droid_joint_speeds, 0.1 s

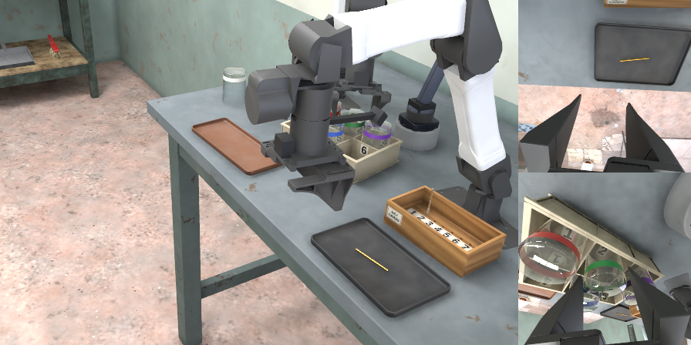R joints 69 3 112 49 92 4, 171 -13 923, 13 25 -96, -90 43 -1, 75. L joints 0 24 75 80 89 1, 398 296 970, 0 -1 -100, -1 100 -1, 75. Camera 795 962 1460, -33 -79 -51, -93 36 4

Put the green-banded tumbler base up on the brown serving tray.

[0.00, 0.00, 0.00, 0.00, 0.00, 0.00, 0.00, 0.00, 0.00, 0.00, 0.00, 0.00, 0.00, 0.00]
